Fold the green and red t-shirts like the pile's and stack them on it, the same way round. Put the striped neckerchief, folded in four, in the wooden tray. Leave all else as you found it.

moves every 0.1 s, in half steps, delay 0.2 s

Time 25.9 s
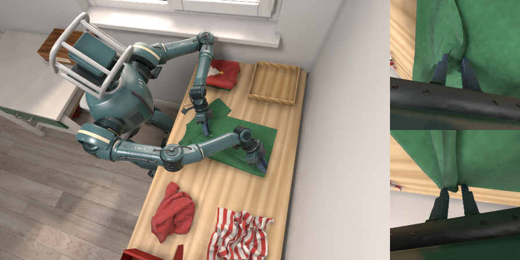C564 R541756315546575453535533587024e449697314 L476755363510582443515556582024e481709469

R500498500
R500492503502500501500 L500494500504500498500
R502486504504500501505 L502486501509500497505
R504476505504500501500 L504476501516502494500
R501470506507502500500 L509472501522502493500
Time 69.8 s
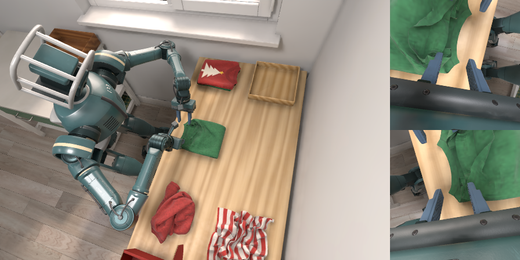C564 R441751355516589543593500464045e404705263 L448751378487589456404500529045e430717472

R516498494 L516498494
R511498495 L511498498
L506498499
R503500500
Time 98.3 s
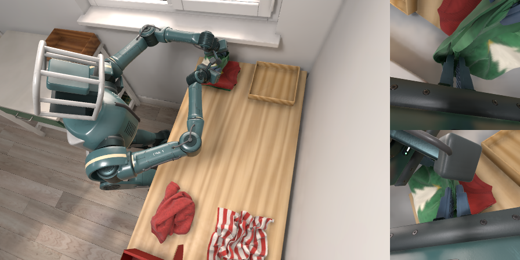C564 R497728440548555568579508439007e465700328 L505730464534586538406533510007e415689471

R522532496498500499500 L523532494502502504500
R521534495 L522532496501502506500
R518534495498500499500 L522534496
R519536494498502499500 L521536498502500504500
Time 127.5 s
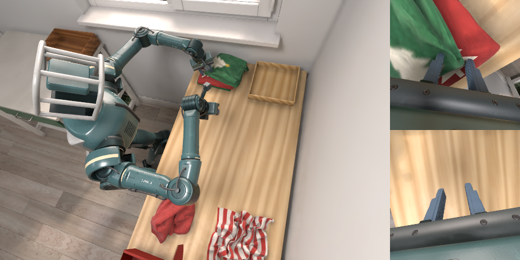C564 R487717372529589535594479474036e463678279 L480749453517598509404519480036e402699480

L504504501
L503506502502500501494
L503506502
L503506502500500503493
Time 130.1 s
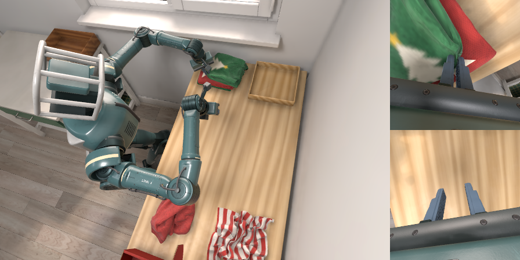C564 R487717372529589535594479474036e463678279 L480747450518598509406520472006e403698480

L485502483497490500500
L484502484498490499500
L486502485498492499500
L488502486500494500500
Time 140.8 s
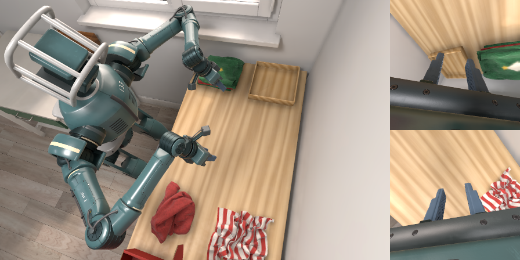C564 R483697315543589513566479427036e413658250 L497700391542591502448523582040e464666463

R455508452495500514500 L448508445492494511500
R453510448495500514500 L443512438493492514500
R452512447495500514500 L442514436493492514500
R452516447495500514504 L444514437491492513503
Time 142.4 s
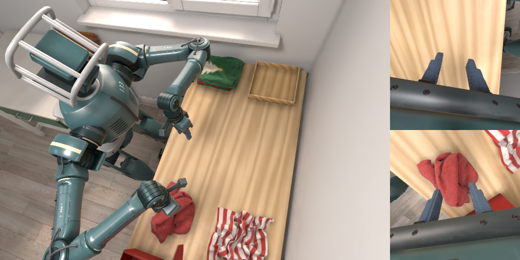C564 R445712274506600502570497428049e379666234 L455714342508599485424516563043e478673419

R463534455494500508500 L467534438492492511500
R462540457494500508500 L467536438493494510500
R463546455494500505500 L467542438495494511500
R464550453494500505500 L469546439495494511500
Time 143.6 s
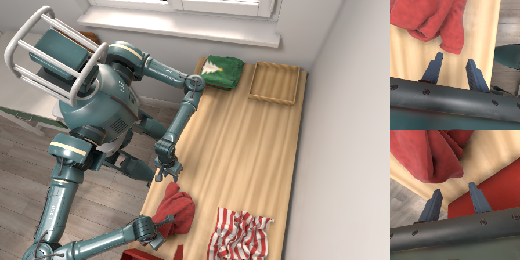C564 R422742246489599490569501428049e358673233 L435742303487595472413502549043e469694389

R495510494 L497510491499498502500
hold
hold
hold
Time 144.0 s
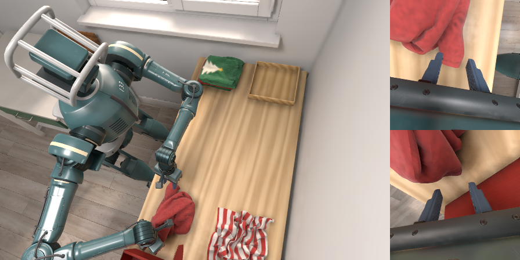C564 R420748243488599488569500428049e356674233 L433747298484594470412500547043e466698386

R502506504498500503500 L500506500
R504514505497500505500 L498514499501500498500
R504518508495500504500 L498518499504500498500
R504516508495500504500 L498518499
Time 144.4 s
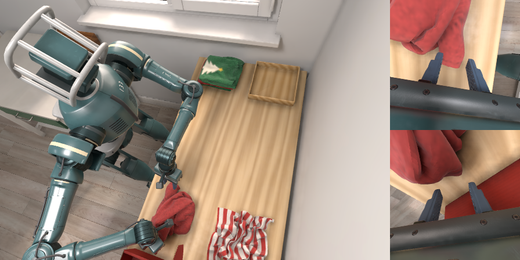C564 R420748243486598487569500428049e357674233 L433748298484594470411500547043e466698386

R503516509495500504500 L497518500503500500500
R504516508497500505500 L499516502503500500500
L500508500
hold
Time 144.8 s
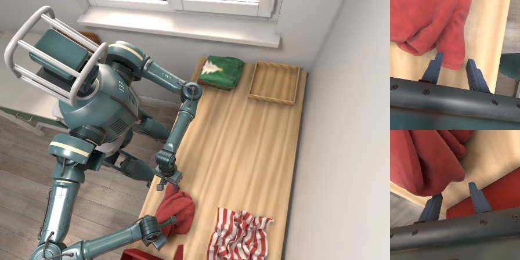C564 R421752245483597484569500428049e362675233 L432752298485595472412500547043e465699385

L500500500
R500500500
R500502500 L500502500
R500510500 L500510500
R498518499 L498518499
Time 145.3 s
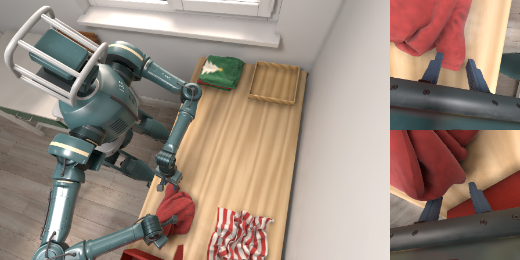C564 R421753245482597484569500428049e363676233 L432753298485595473412500547043e465699385

R498524499 L500522497
R498522499 L500522497
R498516499 L500516500
R498510499 L498508499
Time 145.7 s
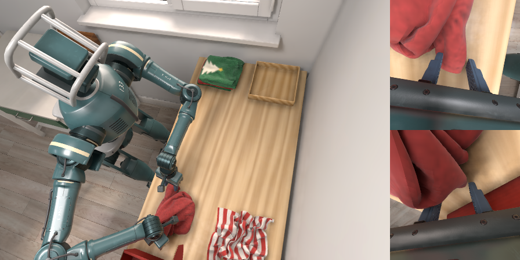C564 R421757245482597484569501428049e364676233 L432756298485595473411499547043e464701385

R498506499 L498506499
R500506500 L498506499
R500506500 L501506498
R498506499 L501506498
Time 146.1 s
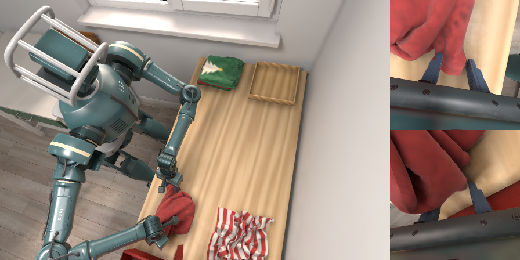C564 R420759245482597484569500428049e364677233 L432758298485595473412500547043e463702384

R498506499
R500508497 L500506500500500500503
L500506500500500500503
R498506499498500499495 L500506500502500501496
hold
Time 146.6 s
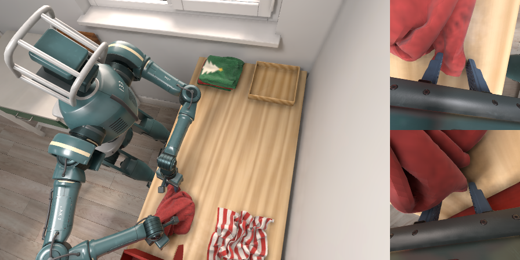C564 R420759245482597484569501428049e365677233 L432759297486595472412500547045e463702384

L500506500
hold
R500506497500500500495 L497508500502500501496
hold
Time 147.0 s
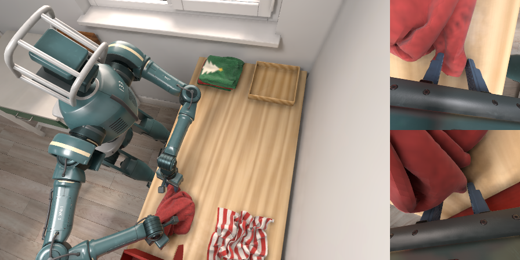C564 R420759245483597484569500428044e364677233 L432759297486595472412500547041e463702384

L499506502
R500504497
R500504497498500499495 L497506500502500501495
hold
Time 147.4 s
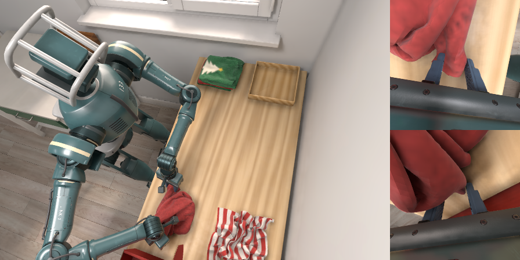C564 R420759245482597484569501428040e364677233 L432759297486595472412500547037e463702384

R500506497 L497508500
hold
R500506497500500500495 L499506502502502501496
hold
L499508502502500501500
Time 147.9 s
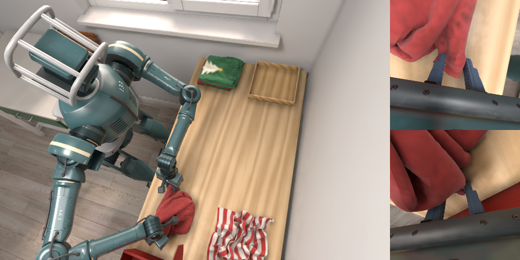C564 R420759245483597484569500428035e364677233 L432759297486595472411501546032e463702384

hold
R501504498498500499495 L499508502502500501495
R501506498
hold
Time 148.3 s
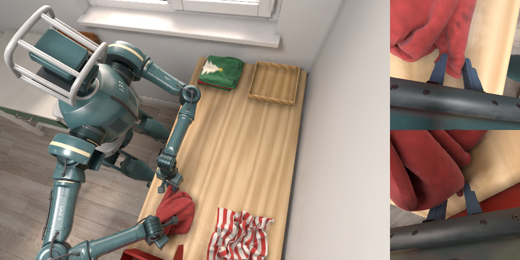C564 R420759245482597484569501428026e364677233 L432759297486595472412501547025e463702384

hold
R500506497500500500495 L499506502502500501496
hold
L499508502
hold
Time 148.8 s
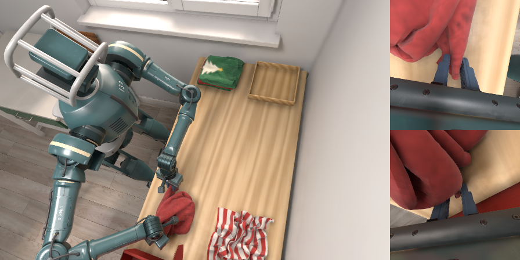C564 R420759245482597484569501428021e364677233 L432759297486595472412501547020e463702384

R501506498498500499495 L499508502502500501496
hold
hold
hold
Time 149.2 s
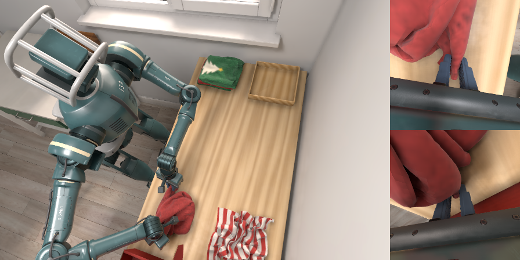C564 R420759245483597484569500428016e364677233 L432759297486595472412501547016e463702384

R501506498500500500492 L499508502502500501492
R501506498500500500492 L498508503502500501492
hold
R500506497500500500495 L499508502
hold
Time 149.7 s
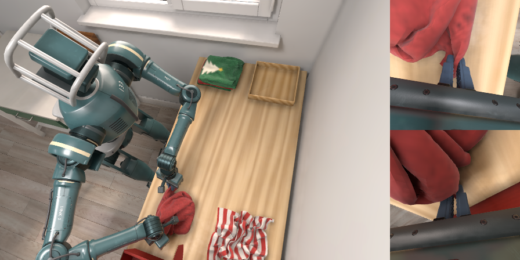C564 R420759245482597484569500428007e364677233 L432759297486595472412501547008e463702384

hold
hold
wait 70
R500494500500500497500 L499498504503498500500
R503480502499502494500 L501488508502498497500
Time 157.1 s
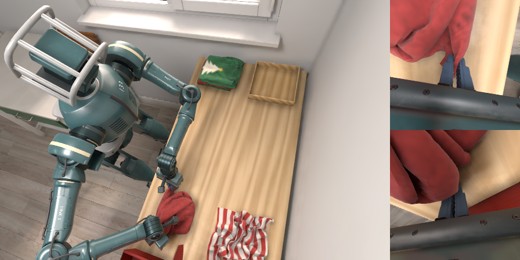C564 R420759245483597484570500428003e364677233 L432759297486595472412501547008e463702384

R507460507501504491500 L505476513500498493495
R509444511502504490500 L509464518499498492500
R511436515501504488500 L511456522498498489500
R513432519502504487500 L513452524499500487500
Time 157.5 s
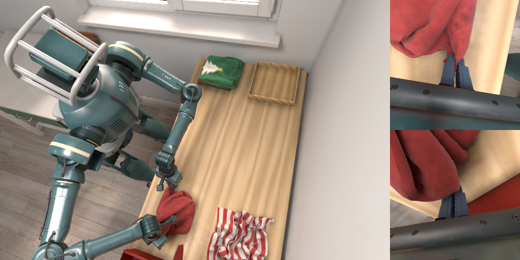C564 R421753246487598484568497427003e362676233 L433755299490595472411504546005e465700385

R515430520503504485500 L513452526499498487500
R515430520501506484500 L515452527498498486500
R517432524503510482500 L515454527499500484500
R517434524505514482500 L518454530500500483500
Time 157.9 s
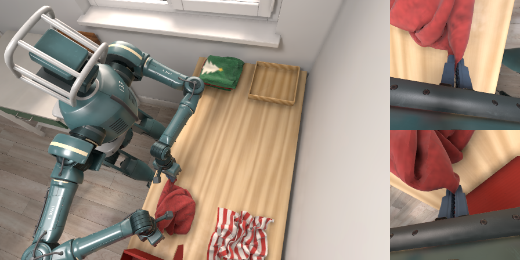C564 R424739250497599486566491425003e357674233 L435745305499596471411512545004e469694388

R519434525508516479500 L518454530500502483500
R521434529508516479500 L522456532499502484500
R522436532508516479500 L522456535499502484500
R523436533508518479500 L525458534500502483500
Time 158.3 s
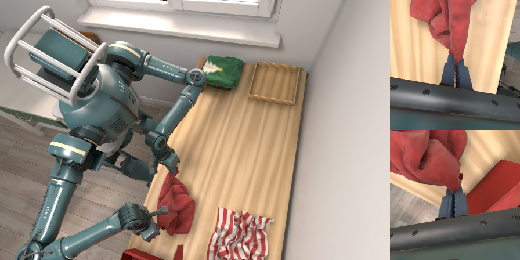C564 R428724255510599489556485418003e354672233 L439735311510595470414524545004e472687392

R523436533506518477500 L525458534500502483500
R525438534506516477500 L526456535500500483500
R526438535508516479500 L528456537499500484500
R526438535508516479500 L528458537499502484500
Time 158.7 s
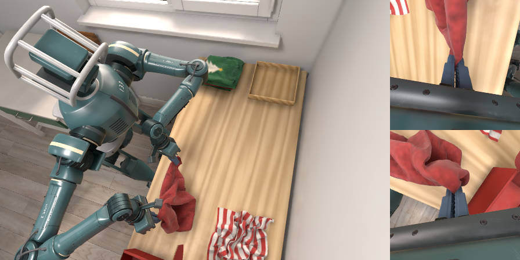C564 R433710262525597491542481411003e354670233 L445726318521593468418534546004e475680398

R526440535507516480500 L530458538500502483500
R526440535508516479500e524480500 L530456538500502483500
R526440535508516479500e524476500 L531456539500502483500
R528440537506514477500 L531456539500502483500
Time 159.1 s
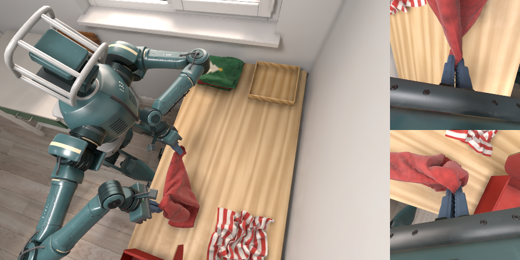C564 R438697270538592493529481406003e358668233 L451716326532589467424545546004e477672405

R528440537507512480500 L531456539501502484500
R529440535507510483500 L533454540501500484500
R531442536507510483500 L536454542501500484500
R533442537507510480500 L538454543503502482500
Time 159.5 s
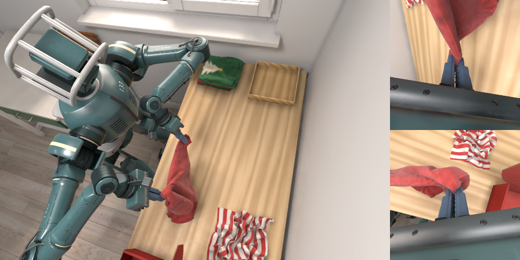C564 R444684278551586493516482403003e365663233 L458707335542585467430553548004e478666414

R533442537507508480500 L540454545503502482500
R534442536505508482500 L540454545503502482500
R535442537507510483500 L541452546503502485500
R535444537508510481500 L544454545503502485500
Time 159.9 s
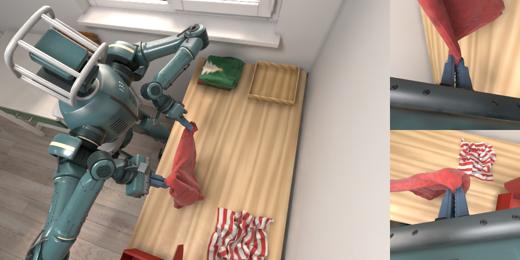C564 R451672286561579493508485401003e374658234 L466697344552579467438561549004e477660425

R536444535507510480500e538464519 L544454545503502482500
R538444533507510480500 L545454544503500482500
R538444533507510480500 L545454544503500482500
R539444532507510480500 L548456543503502482500
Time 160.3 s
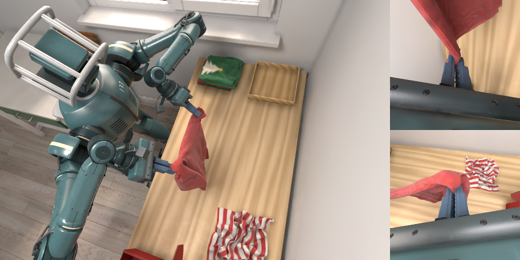C564 R459660293570571492500489401003e384651238 L476686353560572467447568551004e474656438

R540444530507510480500 L549458541504502483500
R542444527508510481500 L550460540503500485500
R543446522508512481500 L550460537503500485500
R544446521507512483500 L551460535504500483500
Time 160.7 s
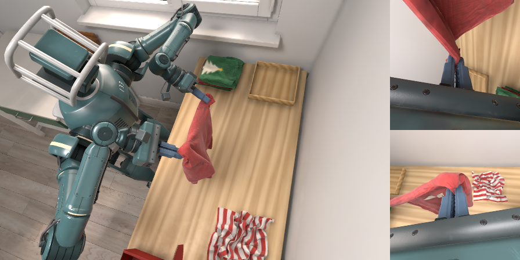C564 R467649301578561491493495400004e393644243 L486677361568565467456573552004e470655450

R548446519507510483500 L555462533503500485500
R551450514507510483500 L558466533504500488500
R549456510506510485500 L554472528504500488500
R543462505505510486500 L547478523504500491500
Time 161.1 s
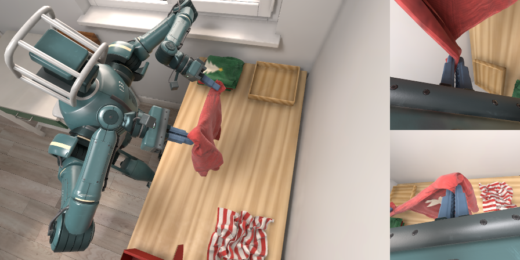C564 R477639307584553490487501401004e401639249 L496667368575557466465577553005e466655458

R532470500505508489500 L536486518505500493500
R521478495503506492500 L525492513503500495500
R511486491 L515498510
hold
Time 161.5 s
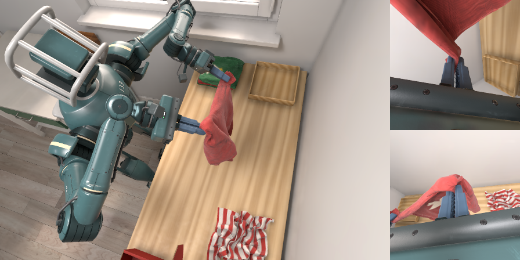C564 R486632310587547488484506402003e407636255 L505662371578553466471578555005e464656462

hold
hold
hold
L504508505
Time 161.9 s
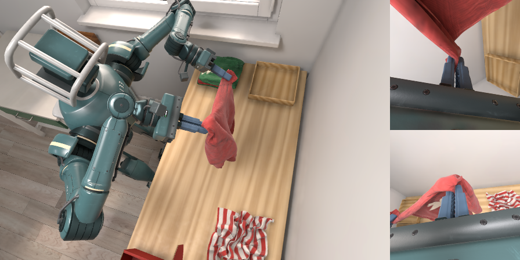C564 R487632310588547488484506402003e408636256 L506661372578552465472579555005e463657462

hold
hold
hold
hold
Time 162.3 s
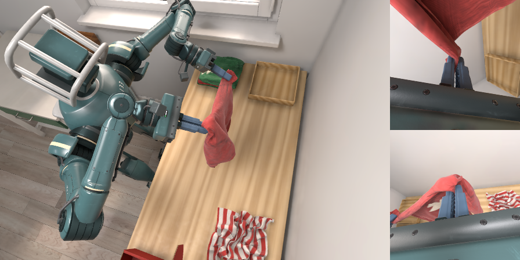C564 R487632310588547488484506402003e408636256 L506661372578552465472579555005e463657462

hold
hold
hold
hold
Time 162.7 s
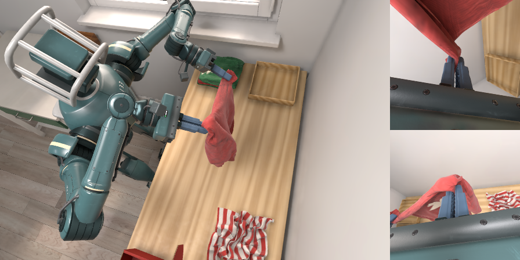C564 R487632310588547488484506402003e408636256 L506661372578552465472579555005e463657462

hold
hold
hold
hold
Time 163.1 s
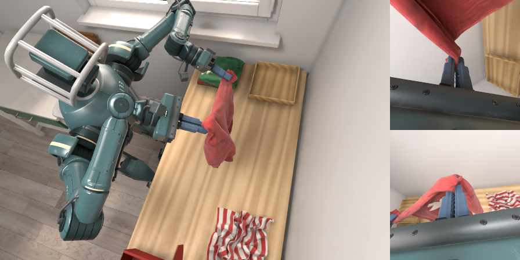C564 R487632310588547488484506402003e408636256 L506661372578552465472579555005e463657462

hold
hold
hold
hold
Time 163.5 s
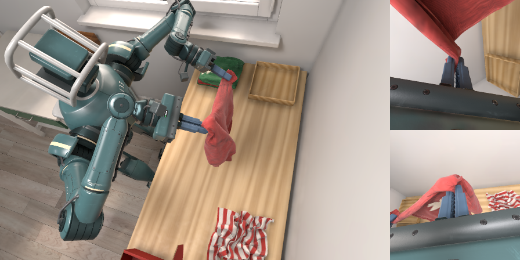C564 R487632310588547488484506402003e408636256 L506661372578552465472579555005e463657462

hold
hold
hold
hold
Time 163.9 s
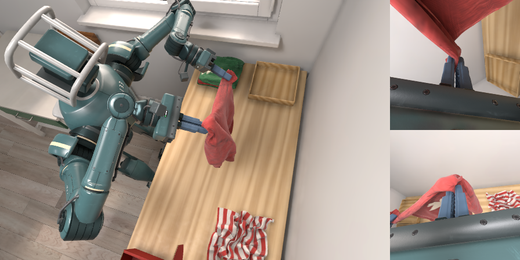C564 R487632310588547488484506402003e408636256 L506661372578552465472579555005e463657462

hold
hold
hold
hold
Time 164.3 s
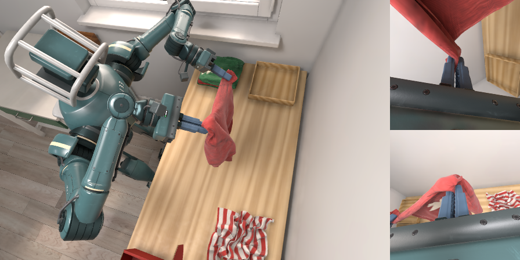C564 R487632310588547488484506402003e408636256 L506661371578552465472579555005e463657462

hold
hold
hold
hold
